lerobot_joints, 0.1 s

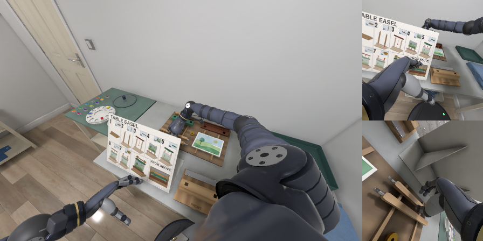R joints 40 53 -48 71 109 -73 -125, 536 -319 846, 38 18 -91, -43 90 0, 34, tips 15 23 125, 23 71 125, 6 71 125, -10 40 66, -22 39 60. L joints 59 56 -89 130 85 -26 35, 302 9 977, -52 -57 -64, -74 67 0, 96, tips 15 12 123, 21 -106 124, 4 -106 125, -13 -107 122, -28 -104 102. Torso joints 747. Base. Head -38 44. Camera 115 -51 1462, 56 -45 -70, -62 -78 0
{"right_j1.pos": 40.0, "right_j2.pos": 52.6, "right_j3.pos": -48.5, "right_j4.pos": 71.0, "right_j5.pos": 108.6, "right_j6.pos": -73.0, "right_j7.pos": -125.1, "right_grip.pos": 35, "right_thumb_x.pos": 14.6, "right_thumb_y.pos": 22.8, "right_thumb_z.pos": 124.8, "right_index_x.pos": 23.4, "right_index_y.pos": 71.5, "right_index_z.pos": 125.5, "right_middle_x.pos": 6.0, "right_middle_y.pos": 71.3, "right_middle_z.pos": 125.1, "right_ring_x.pos": -9.7, "right_ring_y.pos": 40.4, "right_ring_z.pos": 66.1, "right_little_x.pos": -21.5, "right_little_y.pos": 39.0, "right_little_z.pos": 59.7, "left_j1.pos": 58.7, "left_j2.pos": 56.4, "left_j3.pos": -89.4, "left_j4.pos": 130.3, "left_j5.pos": 84.7, "left_j6.pos": -25.6, "left_j7.pos": 34.7, "left_grip.pos": 100, "left_thumb_x.pos": 15.1, "left_thumb_y.pos": 12.0, "left_thumb_z.pos": 123.1, "left_index_x.pos": 21.1, "left_index_y.pos": -105.7, "left_index_z.pos": 124.2, "left_middle_x.pos": 4.0, "left_middle_y.pos": -106.3, "left_middle_z.pos": 125.3, "left_ring_x.pos": -12.5, "left_ring_y.pos": -106.9, "left_ring_z.pos": 121.6, "left_little_x.pos": -28.1, "left_little_y.pos": -104.4, "left_little_z.pos": 102.2, "t1.pos": 746.8, "forward.pos": 0.0, "left.pos": 0.0, "turn_left.pos": 0.0, "pan.pos": -38.3, "tilt.pos": 44.0}

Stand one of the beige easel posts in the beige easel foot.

{"right_j1.pos": 39.2, "right_j2.pos": 51.9, "right_j3.pos": -48.6, "right_j4.pos": 70.3, "right_j5.pos": 108.2, "right_j6.pos": -72.2, "right_j7.pos": -125.9, "right_grip.pos": 35, "right_thumb_x.pos": 14.7, "right_thumb_y.pos": 22.5, "right_thumb_z.pos": 124.8, "right_index_x.pos": 23.4, "right_index_y.pos": 71.7, "right_index_z.pos": 125.5, "right_middle_x.pos": 6.0, "right_middle_y.pos": 71.4, "right_middle_z.pos": 125.2, "right_ring_x.pos": -9.7, "right_ring_y.pos": 40.5, "right_ring_z.pos": 66.2, "right_little_x.pos": -21.4, "right_little_y.pos": 39.0, "right_little_z.pos": 59.8, "left_j1.pos": 58.7, "left_j2.pos": 56.4, "left_j3.pos": -89.3, "left_j4.pos": 130.2, "left_j5.pos": 84.7, "left_j6.pos": -25.6, "left_j7.pos": 34.7, "left_grip.pos": 100, "left_thumb_x.pos": 15.1, "left_thumb_y.pos": 12.0, "left_thumb_z.pos": 123.1, "left_index_x.pos": 21.1, "left_index_y.pos": -105.7, "left_index_z.pos": 124.2, "left_middle_x.pos": 4.0, "left_middle_y.pos": -106.3, "left_middle_z.pos": 125.3, "left_ring_x.pos": -12.5, "left_ring_y.pos": -106.9, "left_ring_z.pos": 121.6, "left_little_x.pos": -28.1, "left_little_y.pos": -104.4, "left_little_z.pos": 102.2, "t1.pos": 746.8, "forward.pos": 0.0, "left.pos": 0.0, "turn_left.pos": 0.0, "pan.pos": -38.3, "tilt.pos": 44.0}
